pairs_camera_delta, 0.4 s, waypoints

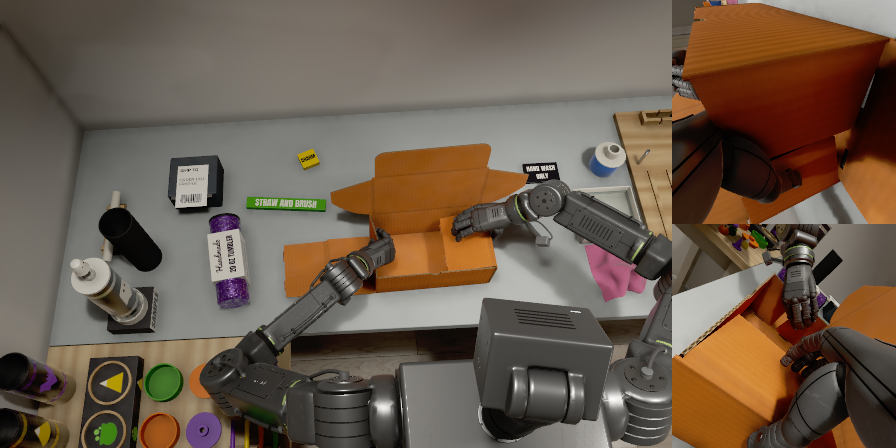R 314 30 1337, -13 42 90, -99 -3 -12, 69, tips 13 -1 104, 18 78 105, 3 83 105, -10 84 102, -24 84 88. L 95 42 1383, -7 -46 89, -100 7 -5, 0, tips 12 -31 104, 17 -42 105, 4 -41 104, -10 -39 102, -23 -39 91. Base. Camera 2113, -5 -42 -91

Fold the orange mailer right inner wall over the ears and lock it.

R: position x=+7 y=+10 z=+26 rotation rx=+0.2 ry=+4.9 rz=-2.0 grip=-6 thumb thumb_x=-1 thumb_y=+0 thumb_z=+0 index index_x=+0 index_y=-4 index_z=+0 middle middle_x=+0 middle_y=-8 middle_z=+0 ring ring_x=+0 ring_y=-7 ring_z=+0 little little_x=+0 little_y=+0 little_z=+0 | L: position x=+1 y=+0 z=+1 rotation rx=+0.7 ry=+0.1 rz=+0.2 thumb thumb_x=+1 thumb_y=-29 thumb_z=-16 index index_x=-2 index_y=+19 index_z=-9 middle middle_x=+0 middle_y=+2 middle_z=-1 ring ring_x=+1 ring_y=+4 ring_z=-3 little little_x=+0 little_y=+0 little_z=+0 | base forward=+0 left=+0 turn_left=+0.0
